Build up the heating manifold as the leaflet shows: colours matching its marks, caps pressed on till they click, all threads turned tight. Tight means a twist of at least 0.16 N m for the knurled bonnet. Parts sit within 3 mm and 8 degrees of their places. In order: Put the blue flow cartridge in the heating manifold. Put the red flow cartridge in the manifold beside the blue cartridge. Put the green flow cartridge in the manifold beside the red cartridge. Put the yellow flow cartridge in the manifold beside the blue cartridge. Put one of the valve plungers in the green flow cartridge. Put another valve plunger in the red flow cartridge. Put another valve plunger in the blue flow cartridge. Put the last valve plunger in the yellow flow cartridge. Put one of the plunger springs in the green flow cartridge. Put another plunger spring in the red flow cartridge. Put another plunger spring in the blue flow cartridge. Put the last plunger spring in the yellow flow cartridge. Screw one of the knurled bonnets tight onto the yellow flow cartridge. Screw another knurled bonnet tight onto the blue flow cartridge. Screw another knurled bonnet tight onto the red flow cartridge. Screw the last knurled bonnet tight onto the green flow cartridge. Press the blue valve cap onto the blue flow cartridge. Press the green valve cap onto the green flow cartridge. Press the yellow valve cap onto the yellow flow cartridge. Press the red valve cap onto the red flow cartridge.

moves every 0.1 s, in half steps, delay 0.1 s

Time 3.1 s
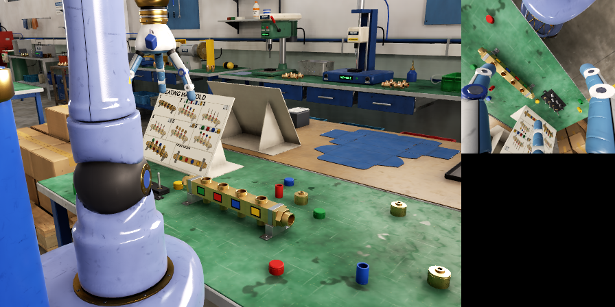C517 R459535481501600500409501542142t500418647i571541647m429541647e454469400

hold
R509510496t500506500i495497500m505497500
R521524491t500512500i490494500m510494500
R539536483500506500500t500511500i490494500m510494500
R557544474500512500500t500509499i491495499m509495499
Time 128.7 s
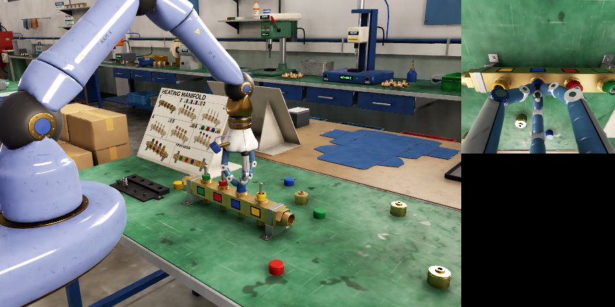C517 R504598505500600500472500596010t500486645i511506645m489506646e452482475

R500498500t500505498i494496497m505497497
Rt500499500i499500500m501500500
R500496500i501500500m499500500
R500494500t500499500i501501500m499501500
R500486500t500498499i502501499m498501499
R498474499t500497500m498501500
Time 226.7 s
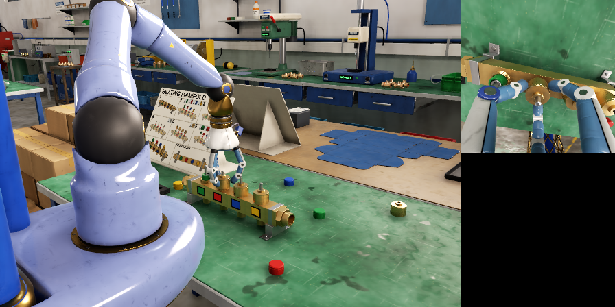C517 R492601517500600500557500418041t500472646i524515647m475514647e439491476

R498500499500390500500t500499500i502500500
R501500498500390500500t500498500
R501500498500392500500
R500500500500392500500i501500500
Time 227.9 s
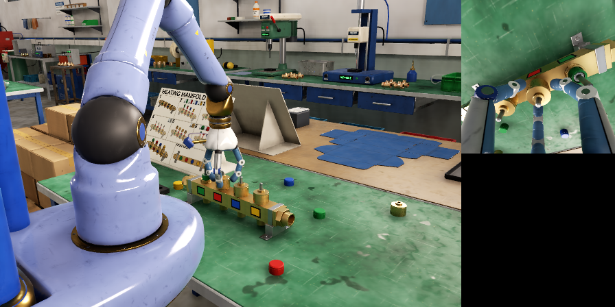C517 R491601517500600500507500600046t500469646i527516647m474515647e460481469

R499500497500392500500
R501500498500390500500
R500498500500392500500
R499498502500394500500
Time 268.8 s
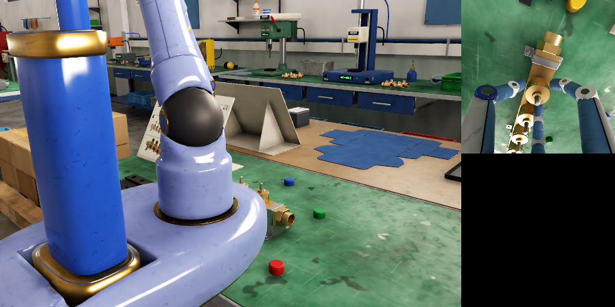C517 R479600530500600500578500563046t500469646i527515647m473515647e460476481

R500500500499398502500
R498500499499398502500
R501498498500400500500
R501498498500400500500
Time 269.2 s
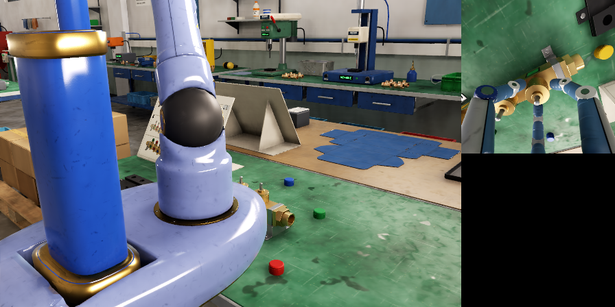C517 R479600530500600500511500599046t500469646i527515647m473515647e467474481

R500500500500398500500
R499500502499398502500
R498500499499400502500e526498503
R501500498500398500500
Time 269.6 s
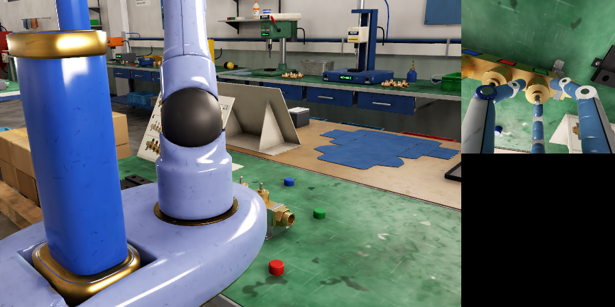C517 R479600530500600500439500579046t500469646i527515647m473515647e475473481

R500500500500398500500
R500500500499400502500
R500500500499398502500
R500500500502400501500
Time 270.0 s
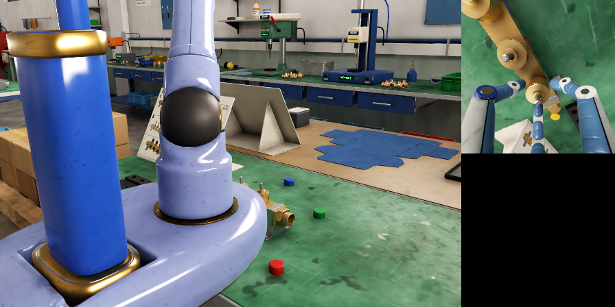C517 R479600530500600500401500514046t500469646i527515647m473515647e481473482

R498498499502400501500
R499498497500406500500e523502499
R501500498500440500500
hold
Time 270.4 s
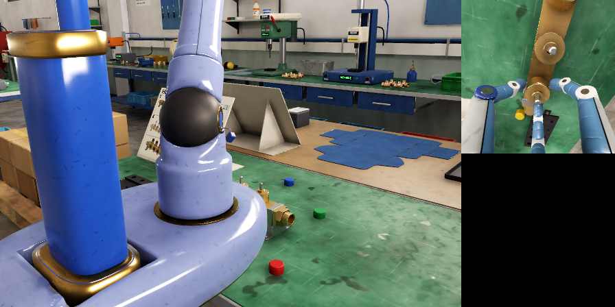C517 R479600530500600500416500446046t500469646i527515647m473515647e488473481

R500500500
hold
Rt500502501i497498500m503498500
Rt500504501i495497500m505497500
Rt500504500i495497500
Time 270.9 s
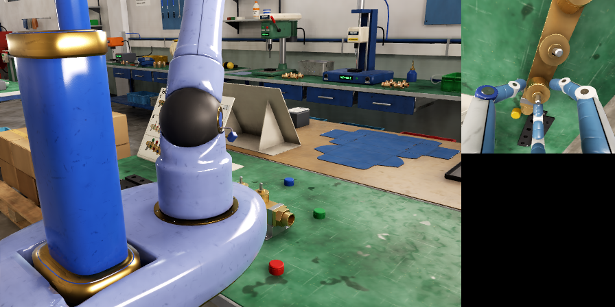C517 R479600530500600500417500444043t500470647i525514647m475515647e488473482

Rt500506500i495497500m505497500
Rt500506500i499500500m505497500
Rt500503499i495498498m504498498
Rt500507497i488494495m510494495
Rt500509495i486492493m512493493
R500500500500504500500t500509496i487492494m512493494
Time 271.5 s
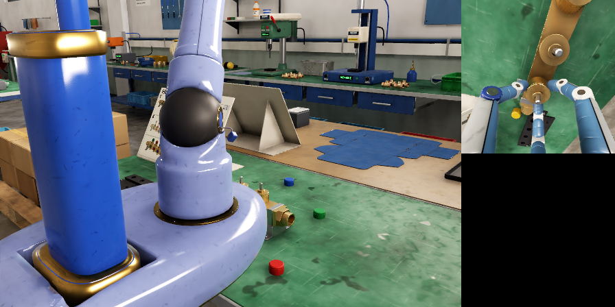C517 R479600530500600500417500444035t500474647i522513647m479513647e488473482

R500498500500532500500
R500498500500566500500i487493495m511493495
R500498500500590500500i487494495
R500498500500602500500t500510496i485493494m513492494
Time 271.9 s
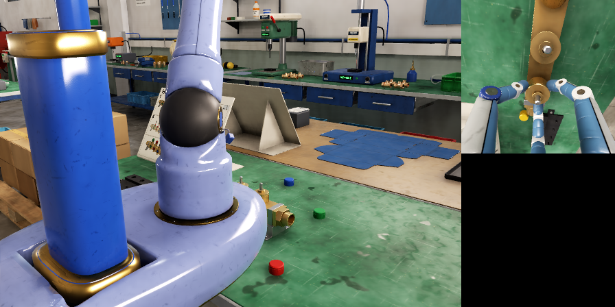C517 R479600530500600500406500466034t500474646i522512647m479512646e486473482

R500498500498606499500t500512496i484492493m515492494
R500498500498608499500t500513495i483491492m516491492
R502498501501608498500e460500499
R501498498501608498500m516490492
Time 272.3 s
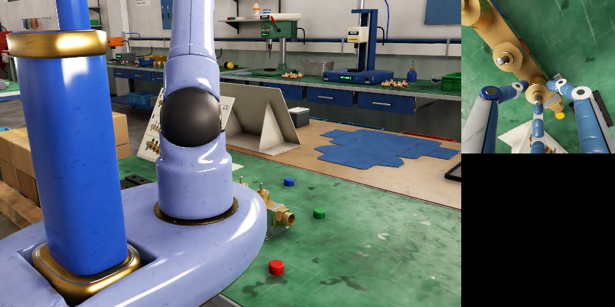C517 R479600530500600500409500542034t500474646i521512647m479512646e480473482

R501498498500606500500
R501498498500608500500
R500498500500608500500
R500498500498606499500
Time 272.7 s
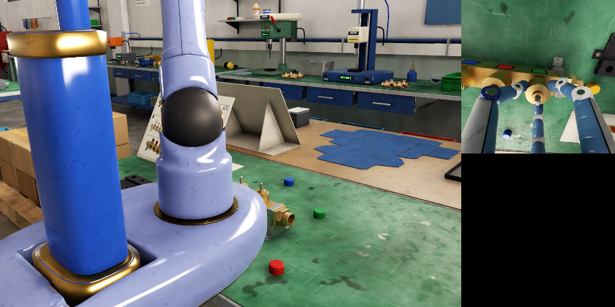C517 R479601530500600500469500595034t500474646i521512647m479512646e472473481

R500498500498606499500e458508498
R500498500501606498500
R500498500501608498500
R500498500500608500500
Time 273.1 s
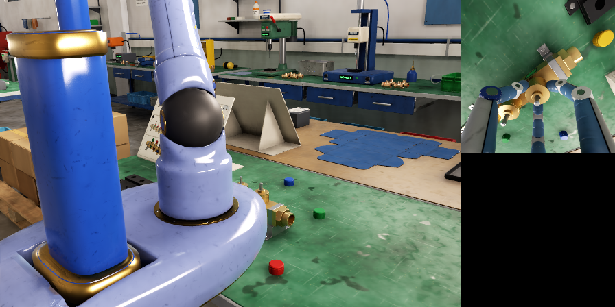C517 R479601530500600500547500588034t500474646i521512646m479512646e464475481

R500498500500608500500
R500498500501608498500
R500498500501608498500e455514498
R499498502500608500500
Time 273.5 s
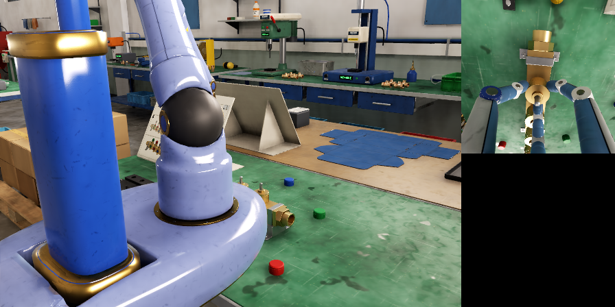C517 R479601530500600500597500526034t500474646i521512646m479512646e457477481

R499498502500606500500
R499498502501608498500
R499498502501608498500
R501498503500608500500e460524499
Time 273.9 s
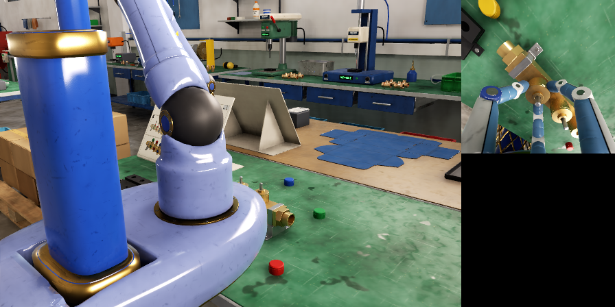C517 R479601530500600500585500447034t500475646i521513646m478513646e448481481

R501498503500608500500
R501498503501600498500
R501496503501562498500
hold
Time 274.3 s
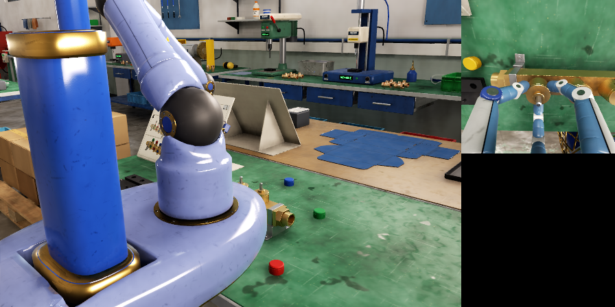C517 R479601530500600500522500403034t500475646i521513647m478513646e440486481

R502498501500502500500
hold
R500500500500500500500
hold
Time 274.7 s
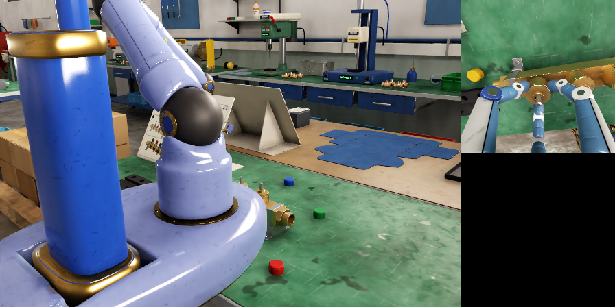C517 R479601530500600500512500401034t500476646i521513647m479513646e439487481

hold
hold
R500500500500500500500
hold
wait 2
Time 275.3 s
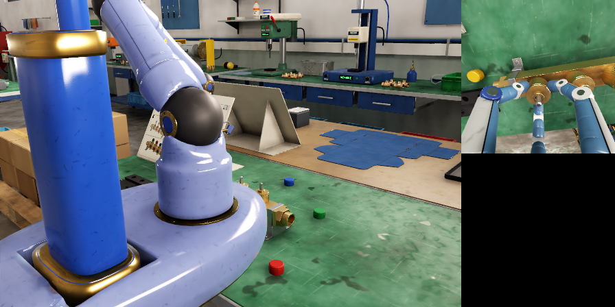C517 R479601530500600500511500401034t500476646i521513647m479513646e439487481

Rt500510496
R502498501500494500500t500505498i492495497m508495497
R501496503500488500500t500499500i500500501m500500501
R501496503500476500500i501500500m499500500
R502498501500460500500t500498500i501500499m499500499
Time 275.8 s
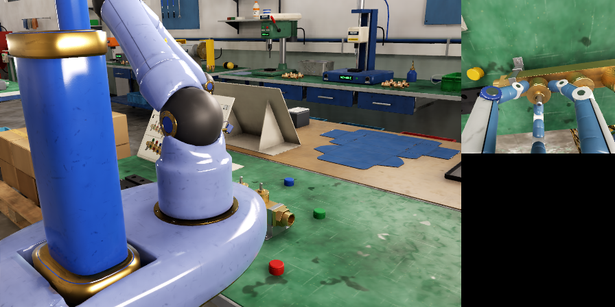C517 R479601530500600500517500401037t500475646i522515648m477514647e440487480

R503500499500434500500t500497500i502500499m499501499
R503500499500410500500t500496500i503500499m498502499
R501500498500398500500i503501500m498502500
R501500498499398502500e531482501
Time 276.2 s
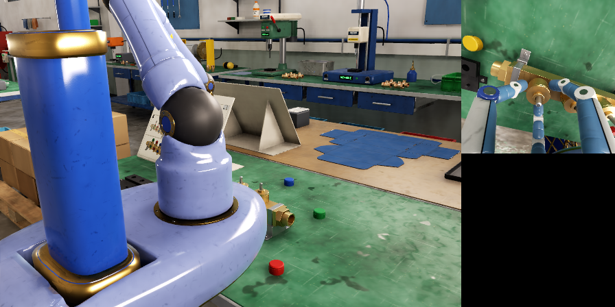C517 R479601530500600500565500424042t500471646i525515647m475515646e445483481

R500500500499398502500t500499500i502501500
R500500500500398500500m499500500
R500498500500398500500t500499500
R499498497500400500500
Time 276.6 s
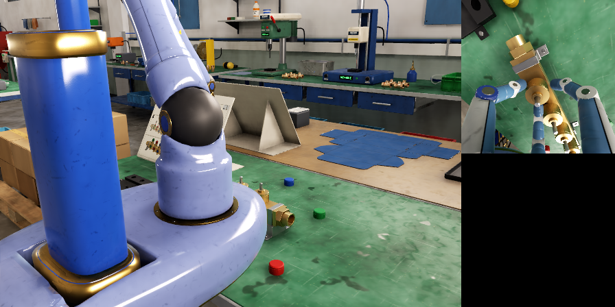C517 R479601530500600500600500492046t500470646i527516647m473516647e452479481

R498500499500400500500
R500500500500398500500
R500500500499398502500
R500498500499400502500
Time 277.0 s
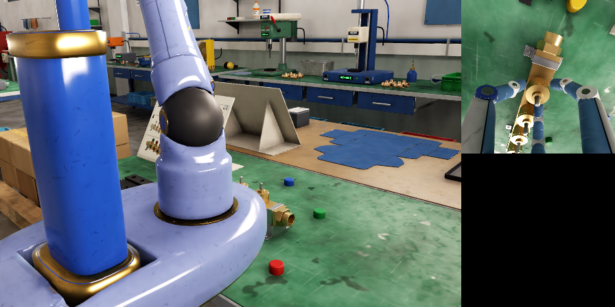C517 R479601530500600500577500564046t500469646i527516647m473516647e460476481

R500498500500400500500e527494501
R501500498500398500500
R500500500500398500500
R500500500499398502500
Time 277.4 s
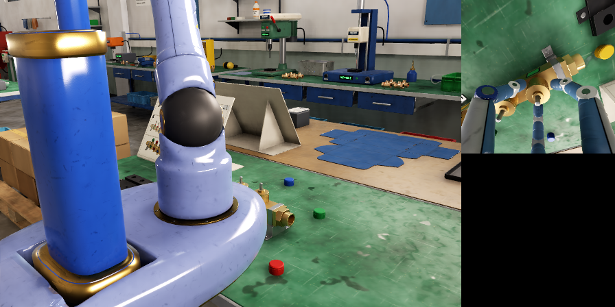C517 R479601530500600500511500599046t500469646i527516647m473516647e467474481

R500500500499400502500
R500500500500400500500
R500500500500400500500
R499500497500398500500e525498500
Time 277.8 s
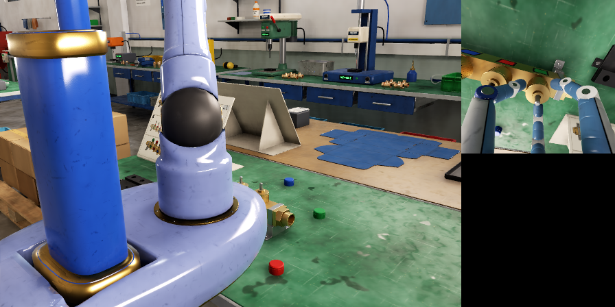C517 R479601530500600500439500579046t500469646i527516647m473516647e475473481

R501498498500398500500
R498498499500398500500
R500500500499398502500
R500500500499398502500
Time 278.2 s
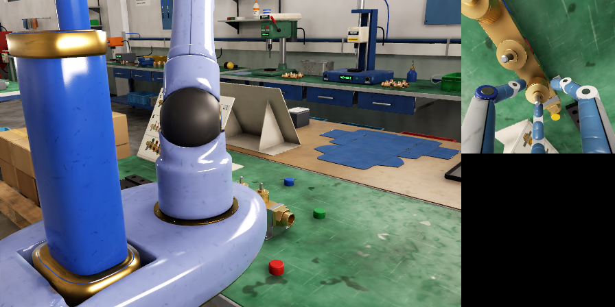C517 R479601530500600500401500514046t500469646i527516647m473516647e481473481

R500500500500400500500
R500500500502406501500e523502499
R500500500502442501500
R500500500500480500500
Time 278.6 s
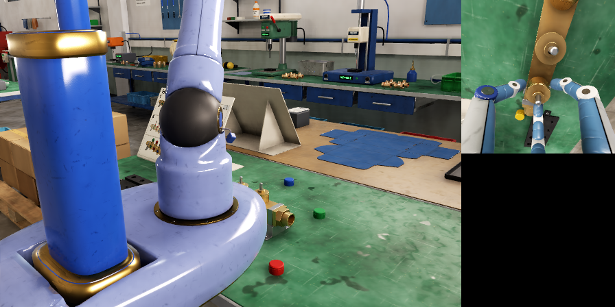C517 R479601530500600500415500447046t500469646i527516647m473516647e488473482

hold
hold
Rt500502500i498498500m502498500
Rt500504500i496497500m504497500
Ri496497500m504497500
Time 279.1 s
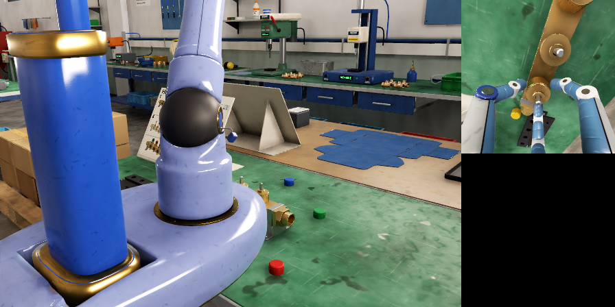C517 R479601530500600500418500443044t500470646i526515647m474515647e488474482

Rt500504501i495498500m505498500
Rt500504500i495498500m505498500
Rt500499500i500500499m505498500
Rt500504499i495497498m504497498
Rt500509497i489493495m510494495
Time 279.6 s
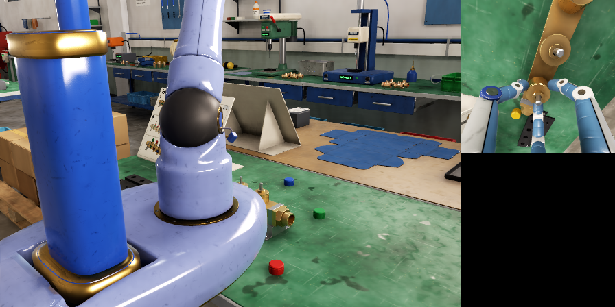C517 R479601530500600500418500443037t500473647i524513647m478513647e488474482

R501500498500506500500t500511496i487492494m511493494
R501498498500534500500i487493495
R500498500500564500500
R500498500500590500500i488494495
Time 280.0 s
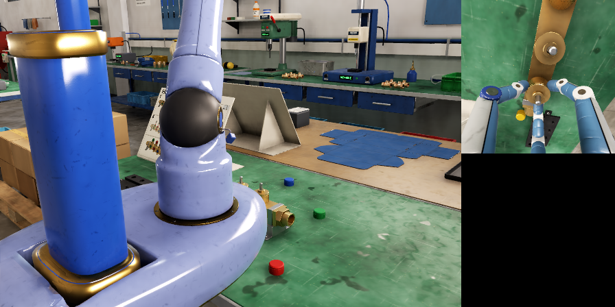C517 R479601530500600500409500459034t500474646i522512646m479512646e487473482

R500498500500602500500t500510496i487493494m512492494
R500498500498606499500t500512495i485492493m514491493
R500498500498608499500t500513494i483491492m516490492
R501498498500608500500t500513495
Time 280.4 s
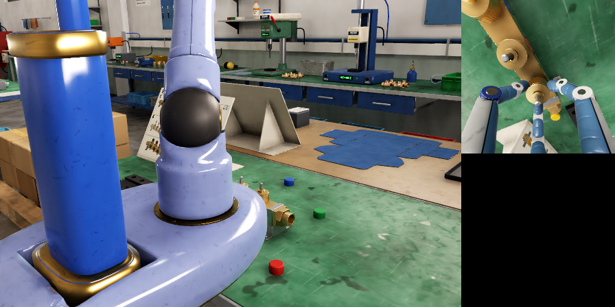C517 R479601530500600500406500533034t500474646i522512646m479512646e482473482

R501498498500608500500
R500498500500608500500i484491493e460502499
R500498500498608499500
R500498500499608497500
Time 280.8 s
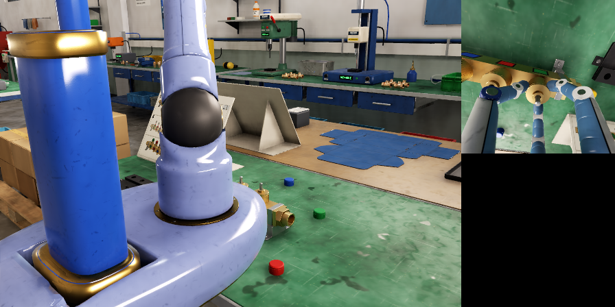C517 R479601530499600500459500591034t500475646i522512646m479512646e474473482

R500498500501606498500
R500498500501608498500
R500498500500608500500
R500498500500608500500
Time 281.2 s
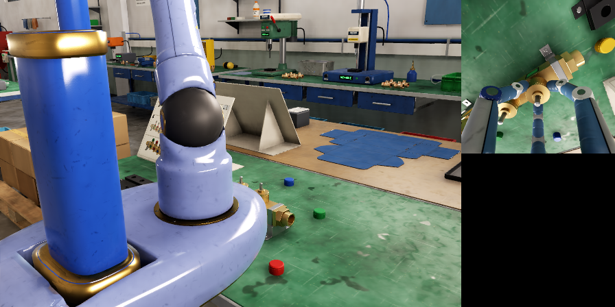C517 R479601530500600500539500592034t500474646i522512646m479512646e467474481

R500498500500606500500
R500498500501608498500e455512498
R499498502501608498500
R499498502501608498500
